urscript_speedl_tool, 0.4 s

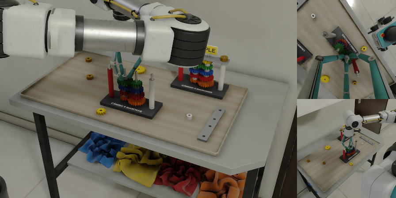R -76 616 1070, 0 100 0, -100 0 6, 16, tips 0 -14 199, 13 8 199, -12 6 199. Base. Camera 739, 0 55 83, 100 0 0

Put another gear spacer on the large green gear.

speedl(in_tool([0.006, -0.030, -0.157, 0.00, 0.00, 0.00]), a=5)
rq_move(216)
set_thumb([0.000, -0.015, 0.000])
set_index([0.012, 0.007, 0.001])
set_middle([-0.014, 0.009, 0.001])
set_base([0.000, 0.000, 0.000])
